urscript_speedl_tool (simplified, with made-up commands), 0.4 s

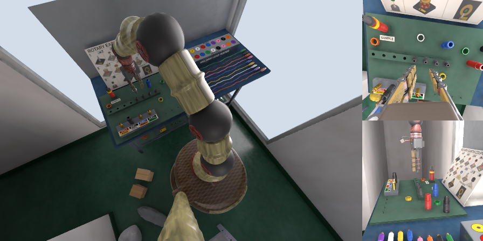R -276 715 561, -1 100 -1, 77 1 63, 40. Camera 1736, 0 91 41, 100 0 0

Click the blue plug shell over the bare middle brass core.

speedl(in_tool([0.127, 0.167, 0.011, -0.02, -0.01, 0.25]), a=5)
rq_move(178)
